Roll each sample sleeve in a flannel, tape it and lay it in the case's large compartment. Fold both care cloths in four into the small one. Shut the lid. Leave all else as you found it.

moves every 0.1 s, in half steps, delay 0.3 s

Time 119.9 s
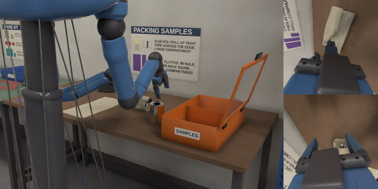C515 R535610657523591534449541424094e487597578 L488613667543562566466579449002e388602612

R498500500
hold
hold
hold
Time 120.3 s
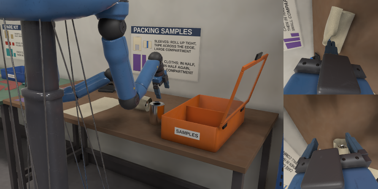C515 R535610657523591534449541424094e488597577 L488613667543562566466579448002e389602611

R490502529496500504477
R478504559492500505460 L500502500
R472508568490500505460 L498512498504500496500
R466512566490500507460 L494522496510500493500
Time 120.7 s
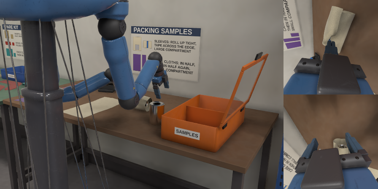C515 R535610658523592533449540424094e488597577 L488613667543562566466579449002e389602611

R460512562492500507500 L496526496513500491500
R456516557492500505460 L498526496515500491500
R450524559490500507460 L500526500517500491500
R442534560487500509460 L502528504515500489500
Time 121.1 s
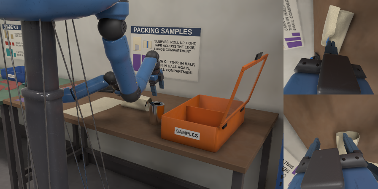C515 R528613673518595526447531421071e490591589 L487617667545557569469582452002e386602610

R440544556487500509460 L504528506515500489500
R441550548489500509465 L505526508515500491500
R448556533492500507500 L505520508515500491500
R459556515494500506500 L507516508510500493500
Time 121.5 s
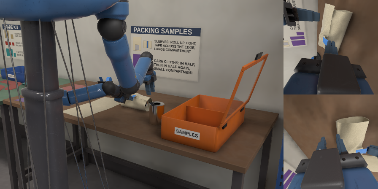C515 R516619686512598517446521419028e488585601 L488623667549545575475589462002e381602609

R476538502 L507510508506502496500
L507504510
R500500498500498500500 L505502508
L504502506
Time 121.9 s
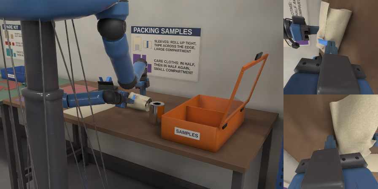C515 R506631692507599510445512418000e485580608 L489627669552535578481594471002e380602609

R500500500
hold
hold
hold
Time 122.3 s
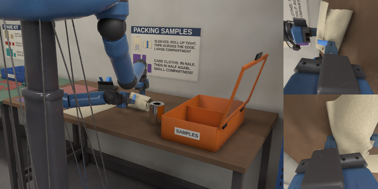C515 R505632692507599510445513417000e485580608 L490628671552535578481594471002e382602609

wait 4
R498500500 L502500502
L504500504
L504502504
L504504506
hold
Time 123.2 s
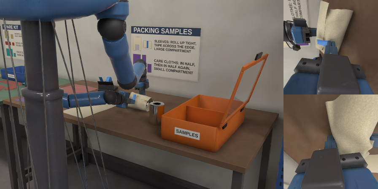C515 R505632692507599510445513417000e485580608 L490628671552535578481594471002e382602609

R502500502
hold
hold
R500500500
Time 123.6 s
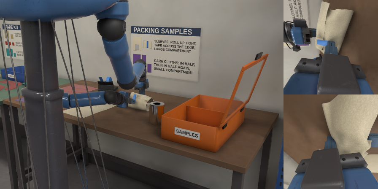C515 R505632692507599510445513417000e485580608 L491628672552534578481594472002e382602609

hold
L502504502500498500512
hold
hold
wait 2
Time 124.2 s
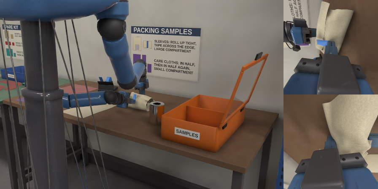C515 R505632692507599510445513417000e485580608 L491628672552534579481594472002e383602609

hold
hold
L498500498
L496502496
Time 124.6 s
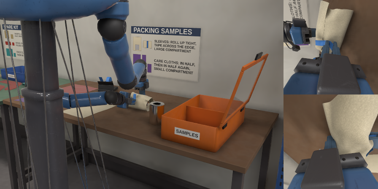C515 R505632692507599510445513417000e485580608 L491628672552534579481594472014e383602610

L496504494
L496504494
L493500490
L487494483
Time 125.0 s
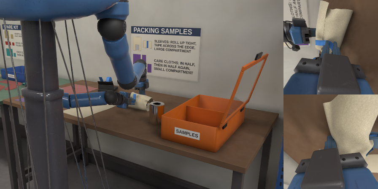C515 R505632692507599510445513417000e485580608 L491629672551534579481594471013e383602609

L482488473
L474480468498500502500
L459466489488500507500
L445456515477500515500
